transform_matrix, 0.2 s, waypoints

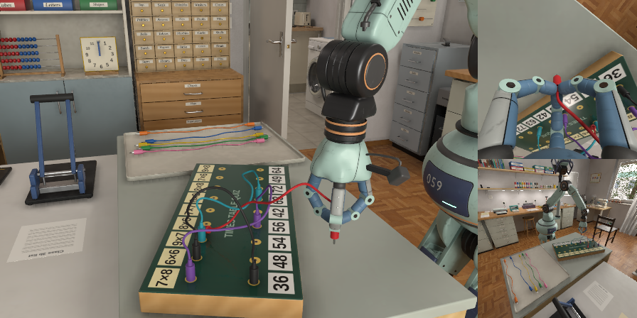R 463 189 96, 0 -1 -100, 100 1 0, 3, tips 0 -10 131, 9 5 131, -8 3 131. Base. Camera 759 701 436, -24 -90 -37, -97 26 0
matrix: -0.010 1.000 0.004 0.463 1.000 0.010 -0.007 0.189 -0.007 0.004 -1.000 0.096; gripper: 0.003; thumb: 0.000 -0.010 0.131; index: 0.009 0.005 0.131; middle: -0.008 0.003 0.131
base: 0.000 0.000 0.000

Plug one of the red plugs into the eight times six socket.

matrix: -0.019 1.000 0.004 0.465 1.000 0.019 -0.007 0.186 -0.007 0.004 -1.000 0.115; gripper: 0.000; thumb: 0.000 -0.006 0.128; index: 0.002 0.001 0.126; middle: -0.001 0.000 0.125
